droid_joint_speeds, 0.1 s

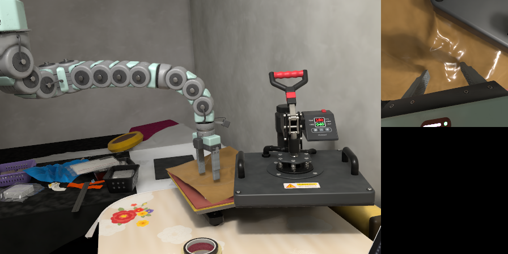R joints -49 32 34 -3 -5 -27 -38, 719 -10 882, 0 0 -100, 34 -94 0, 81. Torso joints 275. Base. Camera 423 -1310 1382, 18 95 -24, 98 -20 -8

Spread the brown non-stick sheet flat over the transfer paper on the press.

[0.09, 0.03, -0.05, 0.11, -0.11, -0.16, -0.46, 0.32, 0.000, 0.000, 0.000, 0.00]
